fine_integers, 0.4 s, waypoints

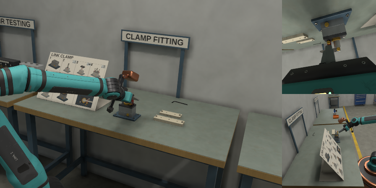R 513 -145 970, 84 -1 -54, 2 100 0, 0. Camera -683 -714 1482, 87 36 -34, 40 -91 5
51304,-14521,97017,155,21401,-103,0

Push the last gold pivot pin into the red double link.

51750,-14440,94295,164,21406,-114,29
